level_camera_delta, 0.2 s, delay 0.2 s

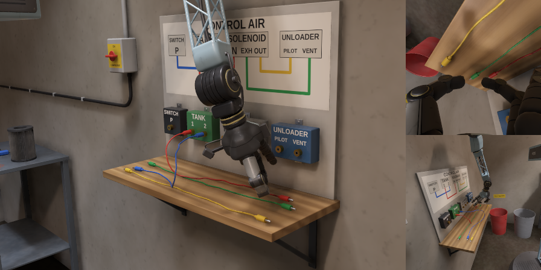R 139 371 1067, 39 92 4, 11 -9 99, 33, tips 0 -29 158, 30 125 157, 0 27 160, -30 125 157. Camera 433, -1 21 98, 100 3 0

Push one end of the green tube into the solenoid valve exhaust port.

R511507490500505500501t500500500i500500500m500500500r500500500
